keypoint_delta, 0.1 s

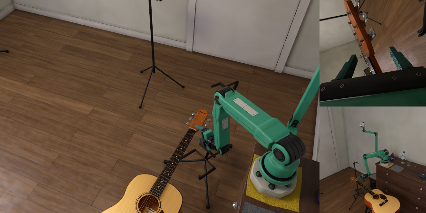R 184 1358 950, -44 46 77, 23 89 -40, 80. Camera 1914, -2 76 65, 100 3 0

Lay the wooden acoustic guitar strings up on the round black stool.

R507450487505552491522530462
